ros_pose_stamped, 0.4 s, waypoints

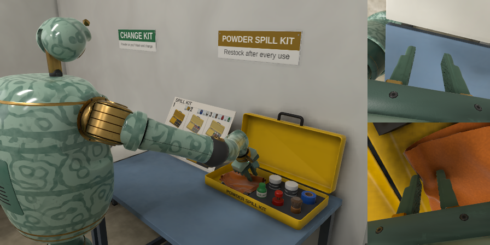R 664 -353 32, 48 -13 -87, -84 21 -49, 24. L 372 277 112, 0 1 -100, 99 -14 -1, 40. Base. Camera -406 -864 653, 73 60 -31, 63 -78 -2
right_pose: {position: {x: 0.6639, y: -0.3531, z: 0.0319}, orientation: {x: -0.593, y: 0.764, z: -0.202, w: 0.155}}
right_gripper: {position: 0.0241}
left_pose: {position: {x: 0.3725, y: 0.2768, z: 0.1117}, orientation: {x: -0.757, y: -0.654, z: -0.003, w: 0.006}}
left_gripper: {position: 0.0396}
base: {forward: 0.0000, left: 0.0000, turn_left: 0.000}

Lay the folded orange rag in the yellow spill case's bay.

right_pose: {position: {x: 0.6580, y: -0.3505, z: 0.0521}, orientation: {x: -0.594, y: 0.763, z: -0.202, w: 0.156}}
right_gripper: {position: 0.0244}
left_pose: {position: {x: 0.3729, y: 0.2767, z: 0.1115}, orientation: {x: -0.756, y: -0.654, z: -0.003, w: 0.006}}
base: {forward: 0.0002, left: 0.0002, turn_left: 0.000}
